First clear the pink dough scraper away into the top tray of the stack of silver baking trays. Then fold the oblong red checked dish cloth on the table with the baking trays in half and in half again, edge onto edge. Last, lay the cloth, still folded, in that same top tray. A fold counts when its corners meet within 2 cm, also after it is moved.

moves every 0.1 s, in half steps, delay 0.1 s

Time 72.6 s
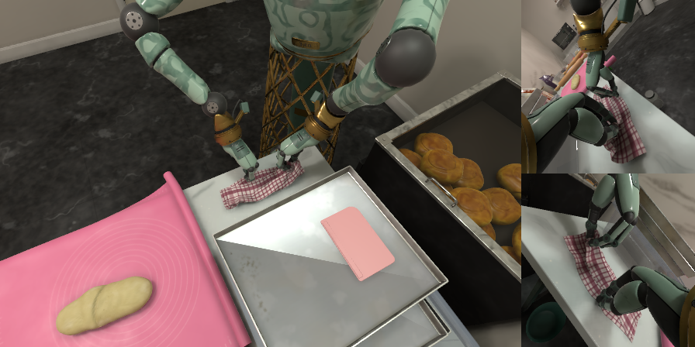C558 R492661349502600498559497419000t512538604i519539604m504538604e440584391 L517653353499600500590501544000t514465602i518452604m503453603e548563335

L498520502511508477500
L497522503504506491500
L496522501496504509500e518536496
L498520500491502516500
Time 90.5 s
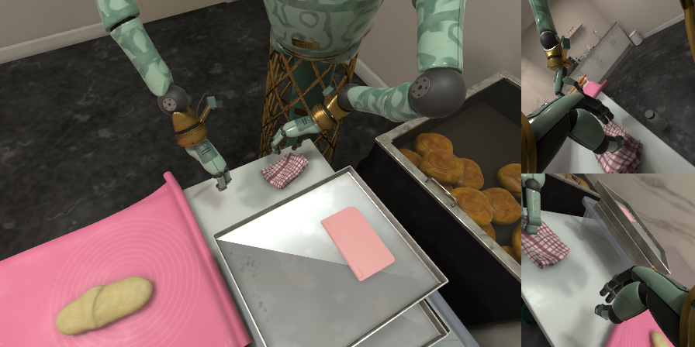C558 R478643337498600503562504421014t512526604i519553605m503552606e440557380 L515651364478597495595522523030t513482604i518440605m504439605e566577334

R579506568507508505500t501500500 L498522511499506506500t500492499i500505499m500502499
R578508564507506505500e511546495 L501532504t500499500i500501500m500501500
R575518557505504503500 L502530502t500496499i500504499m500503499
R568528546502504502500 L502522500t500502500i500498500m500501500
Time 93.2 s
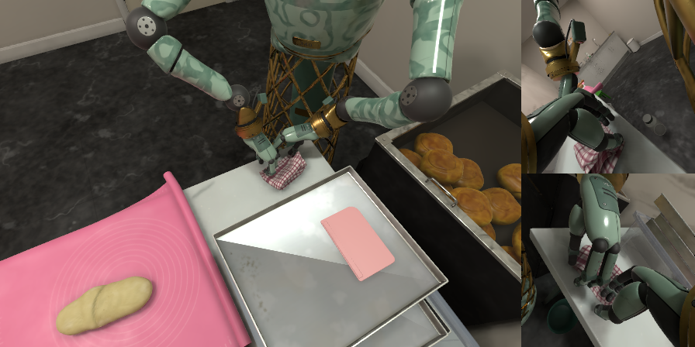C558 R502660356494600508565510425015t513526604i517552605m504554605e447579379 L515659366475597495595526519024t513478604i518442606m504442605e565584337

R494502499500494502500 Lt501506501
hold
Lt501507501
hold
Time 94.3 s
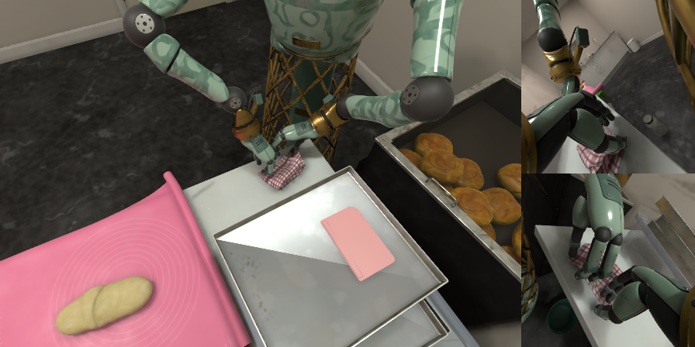C558 R501660356493599508568510428013t513526604i517552605m503552605e447578379 L515655366475597496595526519032t513486605i518442606m504442605e565581335

Ri500502500 L507484494503492493500t499499499
L510486490504486489500
Rm501501500 L513484485504482483500e504476489
L512482483506482480500
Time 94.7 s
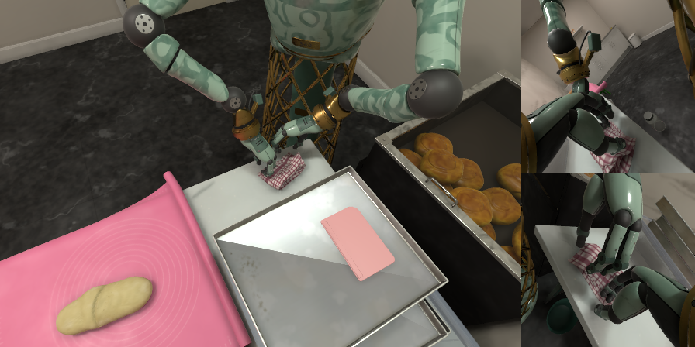C558 R501660356493599508568510428014t513526604i517552605m503552605e447578379 L516652365480598496595520525036t513485604i518437606m504437605e565578334

L515482484506482482500
L512486489503486487500
L509492494502490491500
L504496499
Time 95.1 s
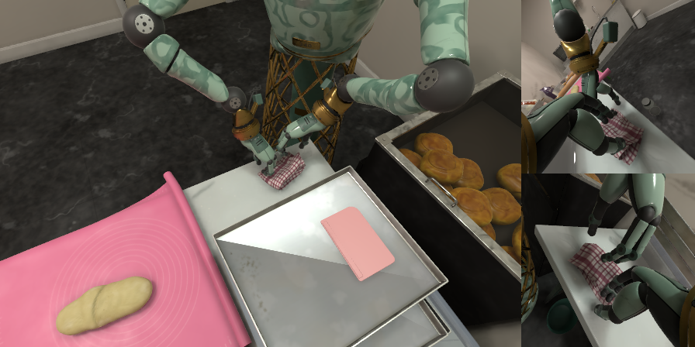C558 R501660356493599508568510428014t513526604i517552605m504553605e447578379 L520648361493600498592507537036t513485604i518437606m504437605e565573332

Rm499501500
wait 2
Ri501501501m500501501
Rm500500501
L498500500
Ri500502500
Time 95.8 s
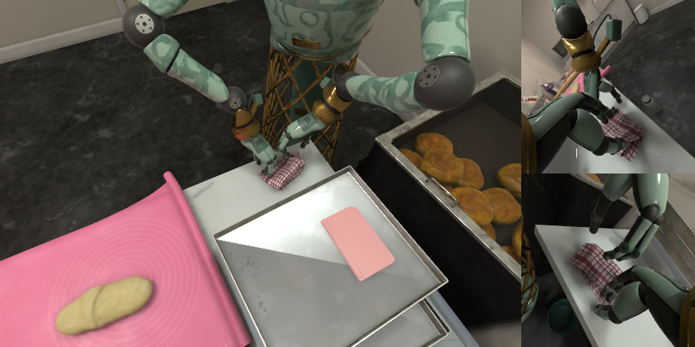C558 R501660356493599507568510428014t513526604i518552605m503553605e447578379 L520648361495600498592505539036t513485604i518437606m504437605e565572332

hold
hold
L502502500499498504500t500495500i500506500m500504500
L500506498496498509500
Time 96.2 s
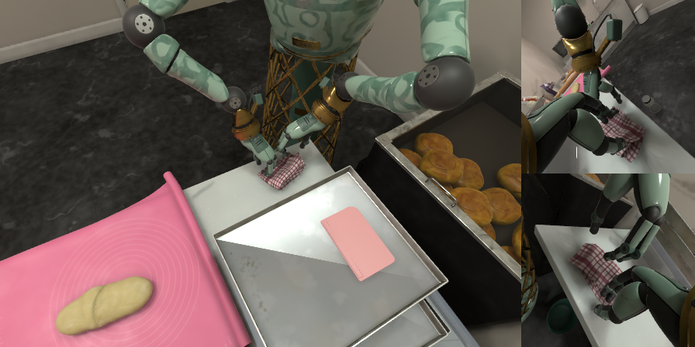C558 R500660356493599507568510428014t513526604i518553605m503553605e447578379 L520648360494600498592506539035t513485604i518437606m504437605e565572332

L499510496491498514500t500495500i500506500m500504500
L499512494490496521500t500499500i500502499m500499500
L499512494491494523500t500495499i500504499m500501500
L499512494490494521500t500498500i500501500m500503500
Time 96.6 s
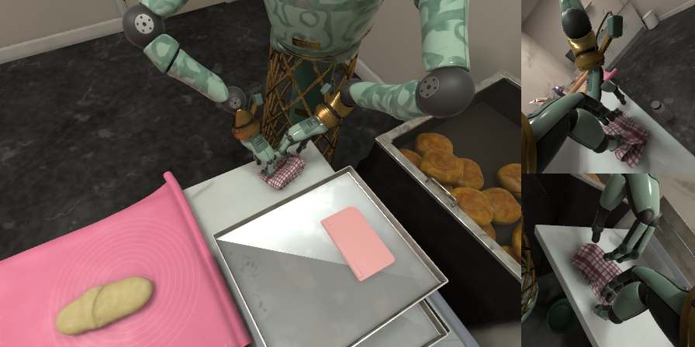C558 R500660356493599507568510428014t513526604i518553605m503553605e447578379 L519650359482598492589519541026t513480604i518443605m504440605e568577333

L499510496491496516500t500496500i500503500m500502500
L500508500494498512500t501491498i500506499m500503499
Ri500502501 L500516500t500498500i500501500m500501500
L500528500t500502501i500497501
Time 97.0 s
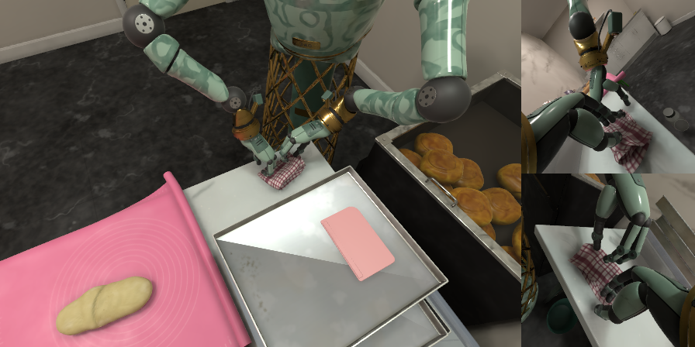C558 R500660356493599507568510428014t513526604i518553605m503552605e447578379 L518652358472595487585531542015t513474603i518448605m504443605e571583336

L500530502i500495501
Rm501501500 L500524502
L500516502
L500510502t500501500
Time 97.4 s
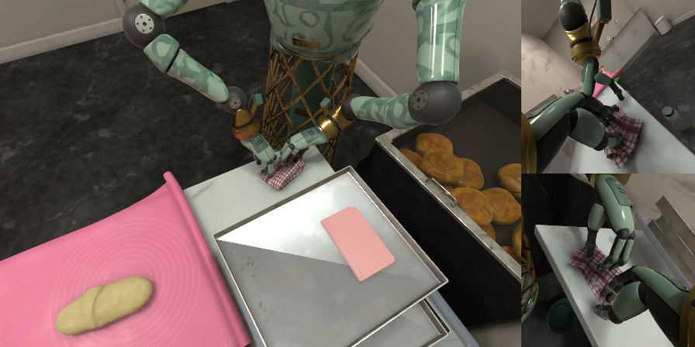C558 R500660356493599507568510428014t513526604i518553605m504553605e447578379 L518658358472595487585531542021t513477605i518444606m504443605e570586338

Rm500501500
hold
hold
L502502500t500501500
L505504497
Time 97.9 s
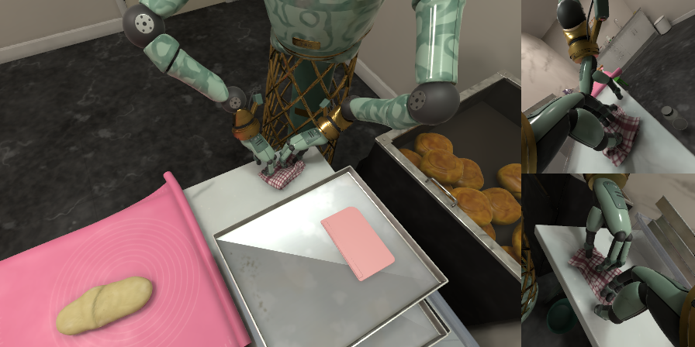C558 R500660356493599507568510428014t513526604i518552605m504553605e447578379 L518658358472595487585531542021t513477605i518443606m504443605e570587338

Rm499500500 L507502494t500502500
L509502494
L509502494t499503500
L507502494
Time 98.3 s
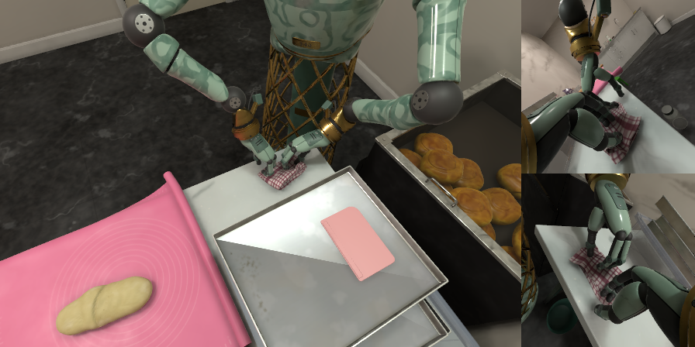C558 R500660356493599507568510428015t513526604i518553605m503553605e447578379 L520659357472595487585531542020t514476604i518443606m504443605e571586338

Rm500500501 L507502496t498504500
L507500496
Lt498505501
hold
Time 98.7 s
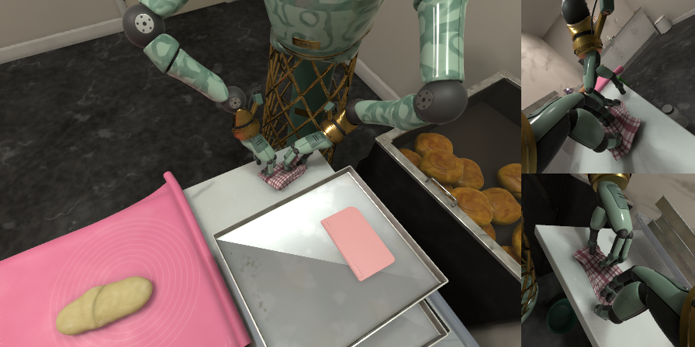C558 R501660356493599507568510428014t513526604i518553605m503553606e447578379 L521659355472595487585531542021t513477604i518443606m504443605e572585337

hold
L500496502498500502500
L502490502497500505500
Rm501500500 L502480502496500509500
L503472503493500514500t500499500
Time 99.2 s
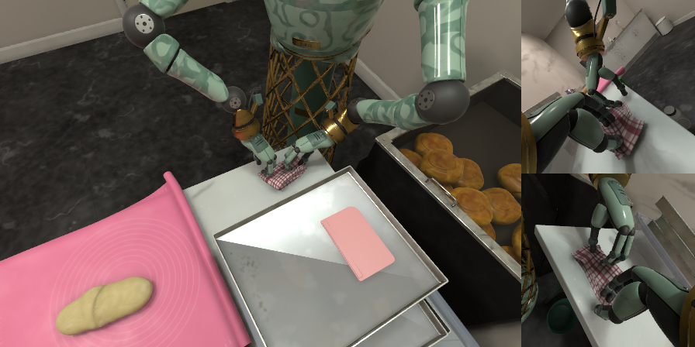C558 R501660356493599507568510428014t513526604i518553605m503552606e447578379 L521657355470594485584533542024t512480605i518443606m504443605e573585337

L503470503491500516500t501498500
L503476503491500516500
Ri499502500 L503486503t501498500
hold
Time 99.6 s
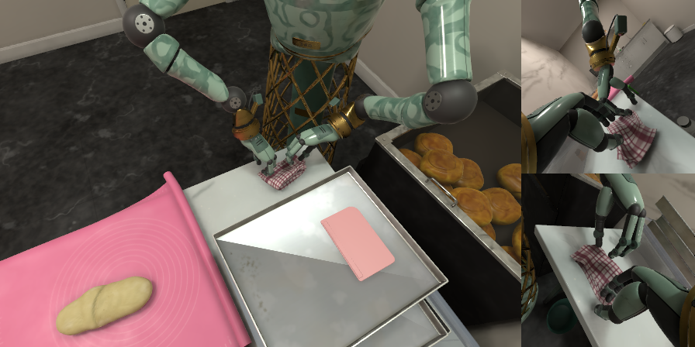C558 R501660356493599507568510428014t513526604i518552605m504552605e447578379 L521651356460589480580545540023t513479605i518443606m504443605e576585337

Rm499501500 L500500500
hold
L498500502
Ri501502500 L498500509500504498500
L494502518501510496500e497496497
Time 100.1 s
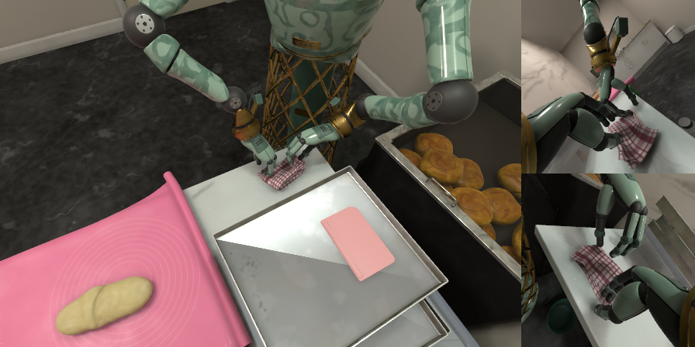C558 R501660356493599508568510428014t513526604i517553605m503552605e447578379 L521651356460589480580545539022t513478605i518443606m504443605e576585337

Ri501501501 L488502527504518489500
L486500536505524485500
L483500541504526483500
L481504543506526482500
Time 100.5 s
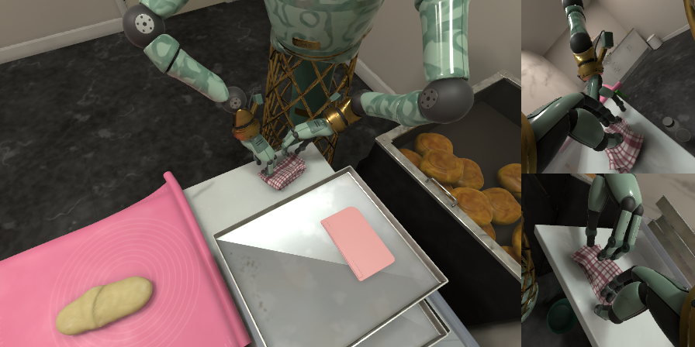C558 R501660356493599507568510428014t513526604i518552605m503552605e447578379 L519651362466593488589536528022t513478605i518443606m504443605e573583336

L482508539507524484500
Rm501501500 L487514532504520489500
L495524522
L501530512502504498500
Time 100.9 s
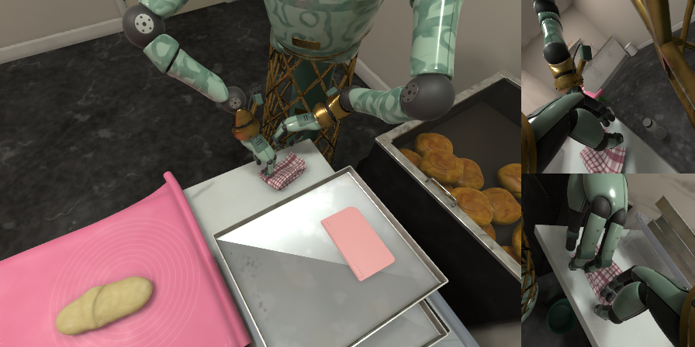C558 R500660356493599507568510428014t513526604i518553605m504553605e447578379 L515654370474596496595526514022t513478605i518443606m504443605e565581336

L503524503
Rm499500500 L502516498
L503508493
L504502489
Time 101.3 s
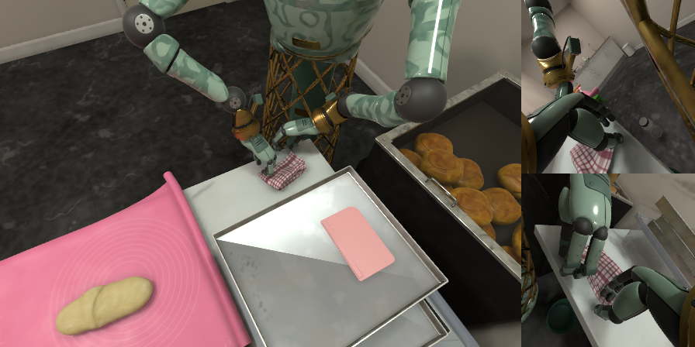C558 R500660356493599507568510428014t513526604i518553605m504553605e447578379 L516658370475597497596526513022t513478605i518443606m504443605e564584337

L503500487
L503500487
L503500487
Ri500502500 L502500489
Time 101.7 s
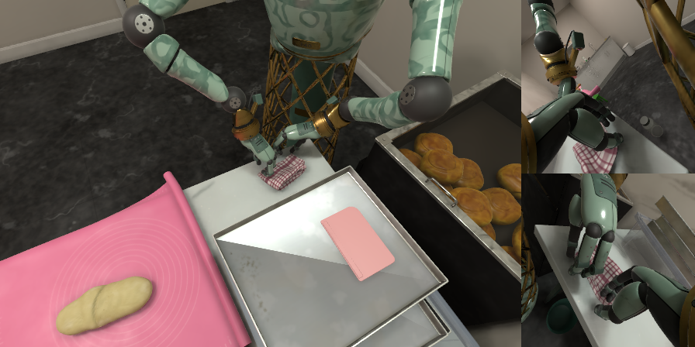C558 R500660356493599507568510428014t513526604i518553605m503553605e447578379 L516659367475597497596526513022t513478605i518443606m504443605e565583336

L501500494
Rm501499500
Rm501499501
hold
hold
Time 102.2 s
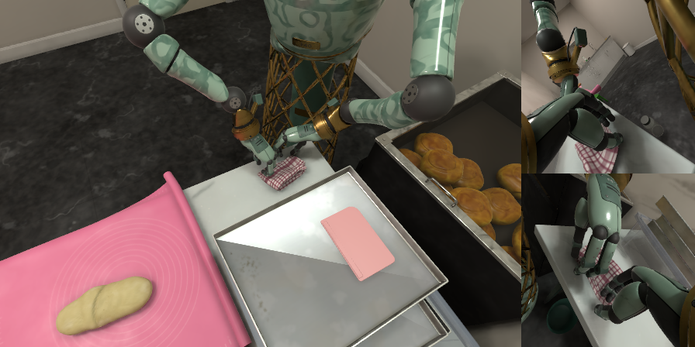C558 R500660356493599507568510428014t513526604i518553605m504552605e447578379 L516659366475597497596526514022t513478605i518443606m504443605e565582336

L500502500
Ri500501501m500501500 L497502497
L497504497
L498506498
Rm499501500 L500506500
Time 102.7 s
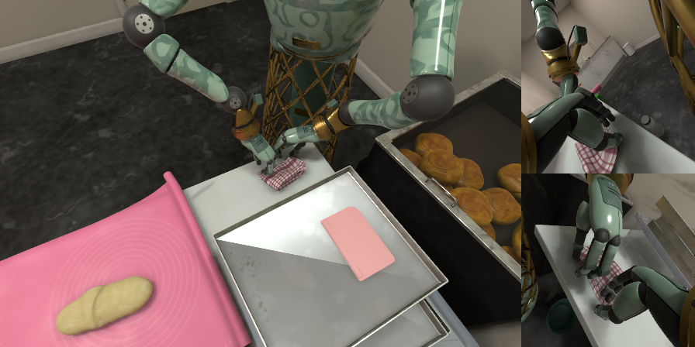C558 R501660356493599507568510428014t513526604i518553605m504552605e447578379 L516659365475597497596526514022t513478605i518443606m504443605e565582336

Rm499501500 L500506502
hold
Lt500501500
R498504500500496500500 Lt500502500
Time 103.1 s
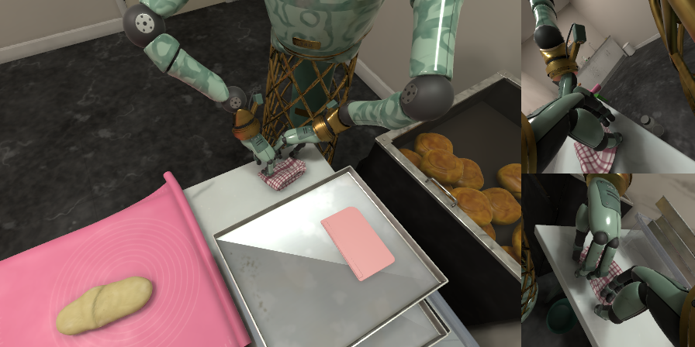C558 R501660356493599507568510428014t513526604i518552606m503552605e447578379 L516660365475597497596526514021t513477604i518443606m504443605e565582336

R496504499500492500500
R494504499500488500500
R492504500500486502500m501501500 L500504500t500502501
R492502500500486502500 Lt500503501
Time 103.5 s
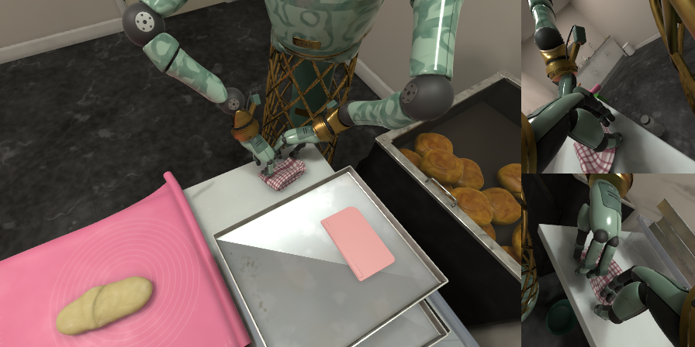C558 R500660355493600507572510431014t513526604i518552606m503552605e447577378 L516660365475597497596525514021t513477604i518443606m504443605e565582336

R494504501500488500500i500502500
R496504501
R496502501500498502500m499500500
Lt500504501
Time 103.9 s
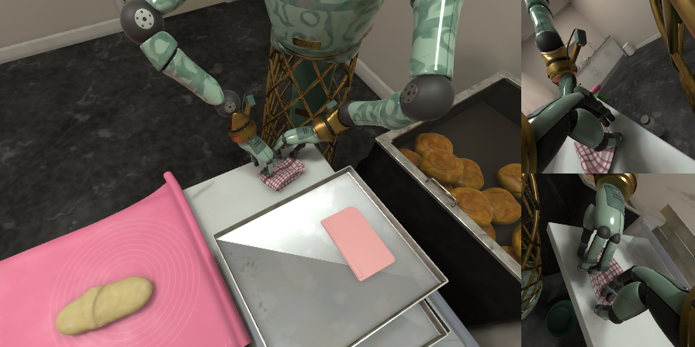C558 R499660355493600506577510437015t513526604i518553605m504553605e447575377 L516660365475597497596525514021t513477604i518443606m504443605e565582336

hold
hold
R498498502 L501502504
R500492502i501500500 L502498508
R500478502 L503488512t500504501
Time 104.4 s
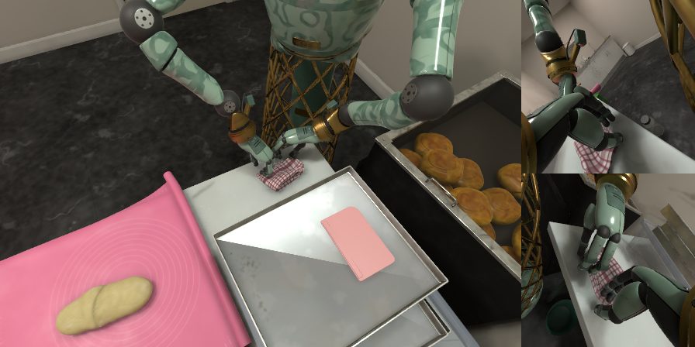C558 R499660355492599506578510438015t513526604i518554605m503553605e447574376 L516660365475597497596525514021t513477604i518443606m504443605e565582336

R500466502i500499500 L503478514t500507500i500496500m500496500
R490472502498504498500 L504466509t500503500
R480484501495508495500 L502460502500498500500t500501499
R467488497494512491500 L498466492501488496500t500506499i500492499m500492500e508478490
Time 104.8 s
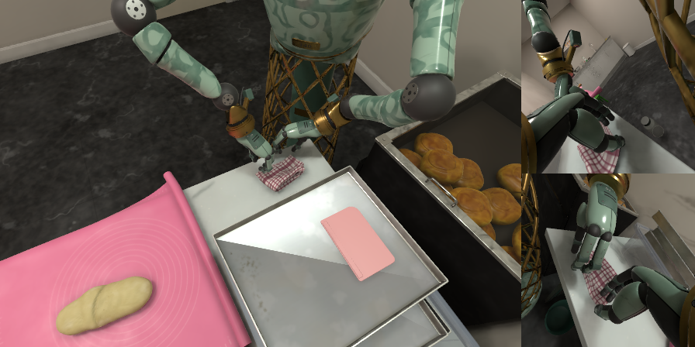C558 R498654355492600506577510437015t513526604i518553605m503553605e445570376 L516655367475597497596526514030t513483605i518441606m504441605e565580335

R458486495492514492500 L496478484503480493500i500493500e505482493
R462488496492512494500 L499488480506472488500i500494500e497484495
R475492498495508495500 L500494475507468486500e491488498
R489496498 L500498475505466487500e493492497
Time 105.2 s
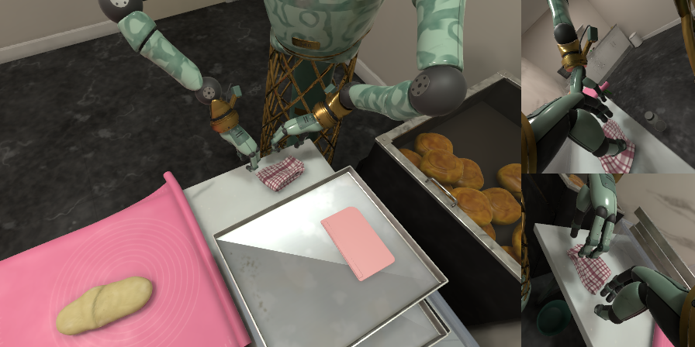C558 R490651354498600501571502430015t513526604i518553605m503553605e438570385 L516649363481598496594520528042t513488604i518433605m504433605e565576333

L500498473505466487500
R502500502 L500498473505466487500
L500498475505470487500
L500498484504478491500
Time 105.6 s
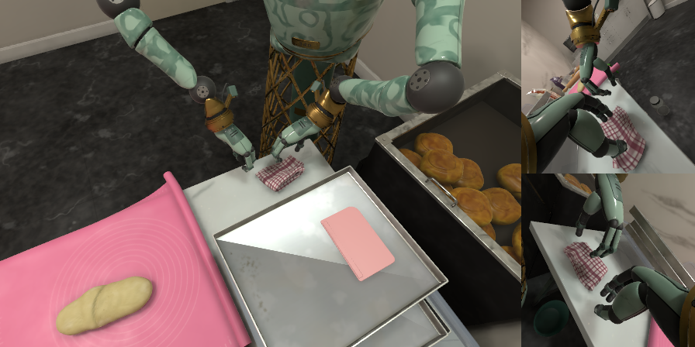C558 R488651353500600500570500429015t513526604i518553605m503553605e436569387 L516649357492600497585508551044t513489604i518433605m504433605e563574333

L502498489503484493500
L501500494
hold
L502500502
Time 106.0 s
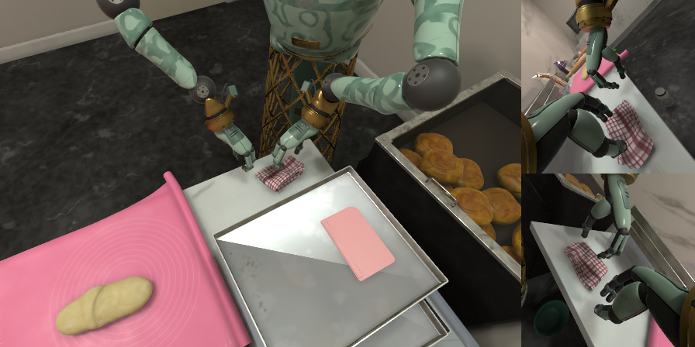C558 R488651353500600500570500429015t513526604i518553605m503553605e436569387 L516649354498600499579502562044t513489604i518433605m504433605e561573333

hold
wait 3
R502500500
hold
hold
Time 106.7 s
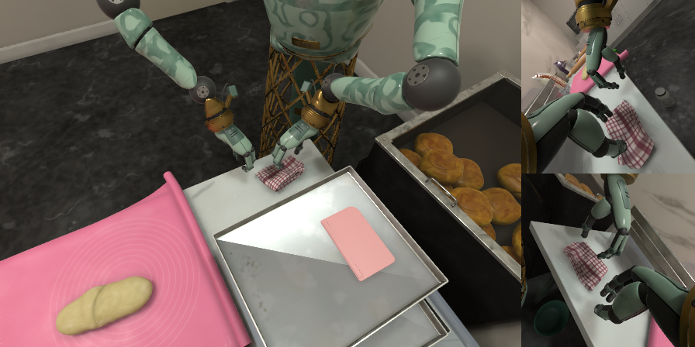C558 R488651353500600500570500429015t513526604i518553605m503553605e437569387 L516649354498600499579502562044t513489604i518433605m504433605e561573333

hold
R490494494500502500500 L505522495500490500500t500501500i500499500m500499500
R476488487500506500500 L506542490500482500500
R462480476500508500500 L505544493500486500500
R450474470500508500500 L502536500
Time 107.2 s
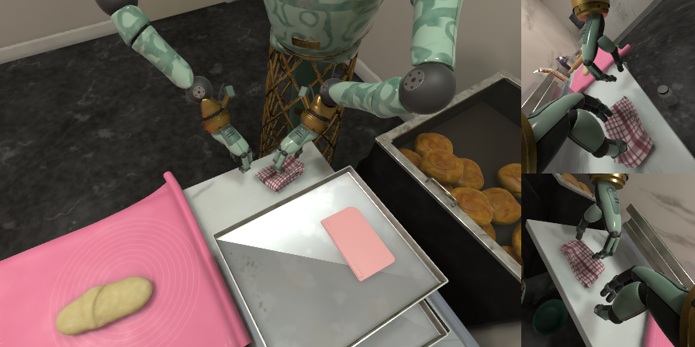C558 R486650351500600500569500427015t513526604i518553605m503553605e436567387 L517653353498600499574502567045t513489604i518432605m503432605e561577334

R445470467500510500500 L502528502
R447470467500510500500 L502520502
R461478474498506500500 L502514502
R476486483498504500500 L502508502
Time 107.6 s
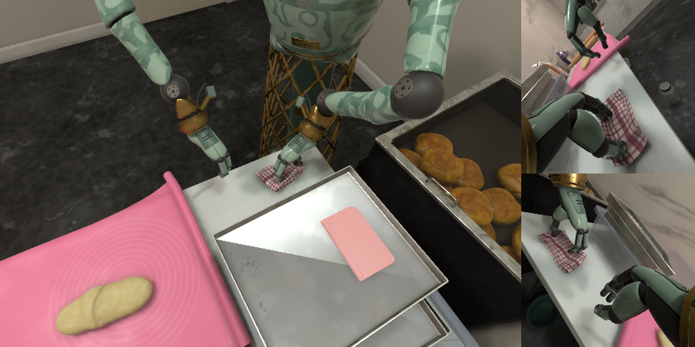C558 R473643343500600500563500422015t513526604i518553605m503553605e435557387 L516660353498600499573502569045t512490604i518432605m503432605e561581336

R488492492 L502506502t501500501
Lt501501501
hold
L502506502498500502500t501500500
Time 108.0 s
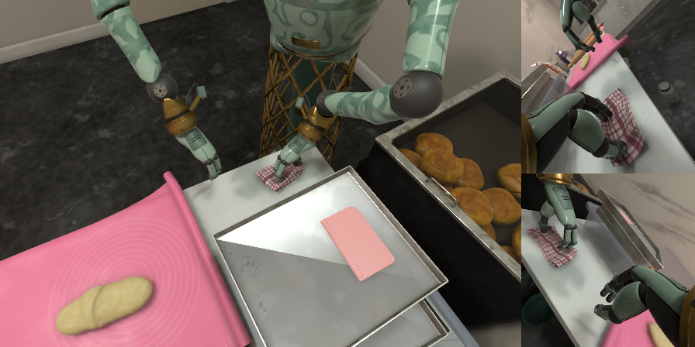C558 R470642342500600500562499422015t513526604i518553605m503553605e435556387 L516660353499600499573502569045t512489604i518432605m503432605e561581336

Lt501493500i500504500m500502500
R502500502 Lt502487498i500508499m500504499
Lt502482497i500511498m500506499
Lt502483497i500510498m500506499
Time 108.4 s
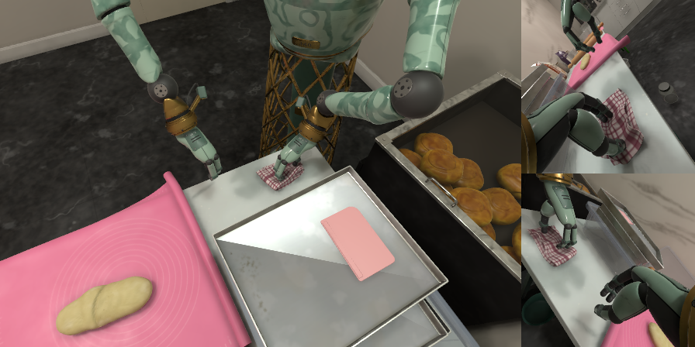C558 R470642342500600499562499422015t513526604i518553605m503553605e435556387 L517660353498600499573502568036t512484604i518437605m504434604e561581336

L502506500t501487498i500508499m500506500
Lt500495500i500504500
Lt500500501i500502501
Lt500503502
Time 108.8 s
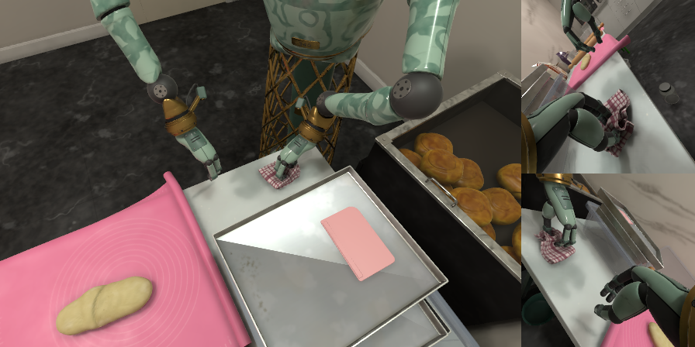C558 R470642342500600500562499422015t513526604i518553605m503553605e435556387 L516660353498600498573503568017t513472602i518444604m504441604e561582336

Li500500501m500502501
Lt500504501m500501501
Lt499507501i500498500m500500501
Lt499509501i500496500m500498500
Lt499509502i500495501
Lt499509502i500495501m500498501
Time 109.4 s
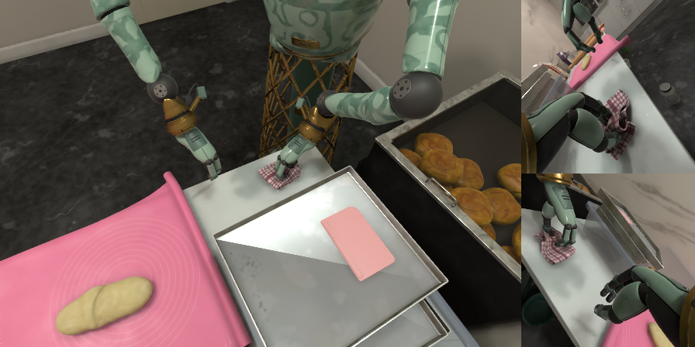C558 R470642342500600500562499422015t513526604i518553605m503553605e435556387 L516660353498600498573503568021t513475603i518442605m504441605e561582336

Lt500510502m500498501
Lt500505501i500501500m500502501
Lt500505501
Lt500502501m500501500
Lt500495499i500505499m500502499
Lt501488498i500508498m500504499
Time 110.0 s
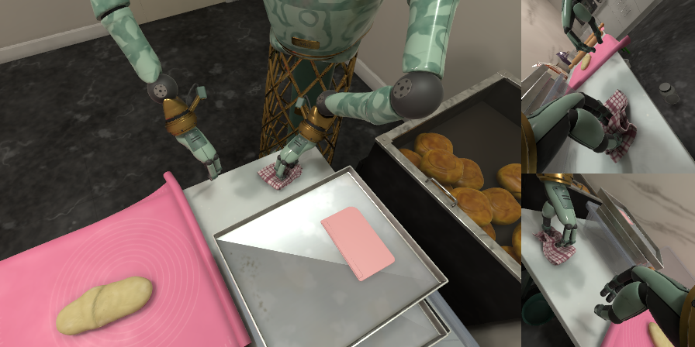C558 R470642342500600500562499422015t513526604i518553605m503553605e435556387 L516660353498600498573503568024t513478604i518441605m504440605e561581336

Lt501485496i500510497m500505498
L502506500i500508498m500505499
Lt501491497i500507498
Lm500503500
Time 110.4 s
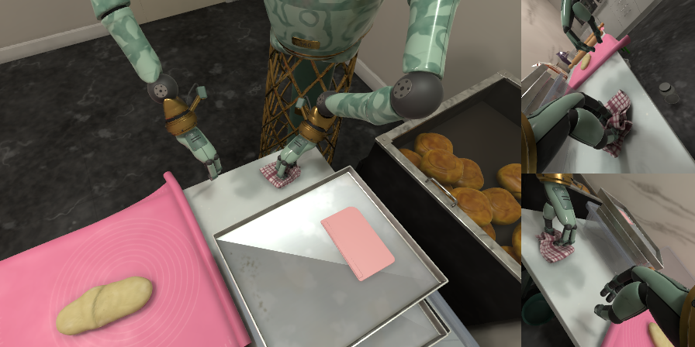C558 R470642342500600500562499422015t513526604i518553605m503553605e435556387 L516660353498600498573503568008t513467602i518448604m504445604e561582336

hold
Lt501493498i499506499m500502500
Li499507498m500502500
Lt501493498m500503500
Lt501493498i500508498
hold
Lt501492498m500502500
Lt501492497i500509497m500503499
Lt501491497
L505492503i499509497m500503499
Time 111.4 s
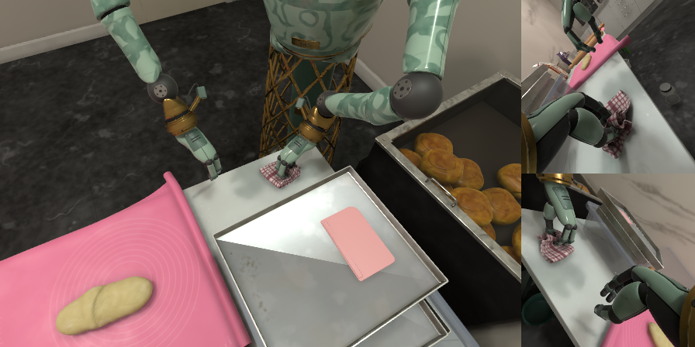C558 R470642342500600500562499422015t513526604i518553605m503553605e435556387 L516660353497600498573503569005t513466602i518449605m504448604e561582336

L505478503e506488492
L502462502e508478488
L502450502
L502442502i500508498
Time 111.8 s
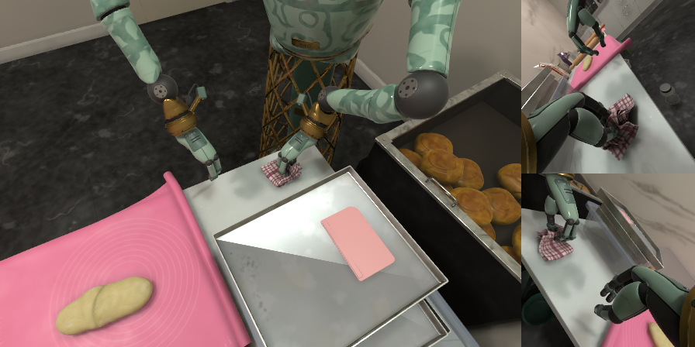C558 R470642342500600500562499422015t513526604i518553605m503553605e435556387 L517656353498600498573503569003t513465602i517450604m504449604e562579335

L500438502
L500448502t502491497m500503500
L502464502m500504499
L502482502t502490496i499508497
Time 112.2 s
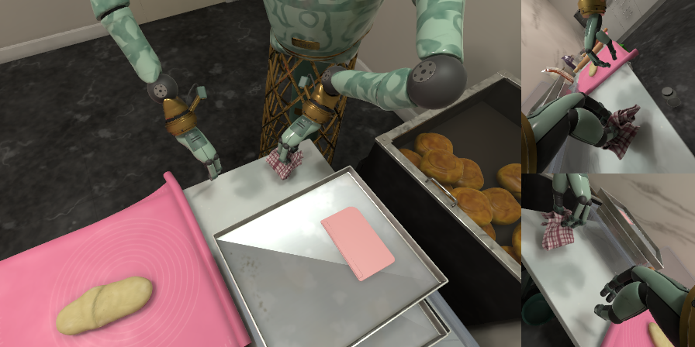C558 R470642342500600500562499422015t513526604i518553605m503553605e434556387 L516643353498600498573503568003t513466602i518451605m503449604e562570332

L502496502i499509497m500504499
Lt501489496
hold
hold
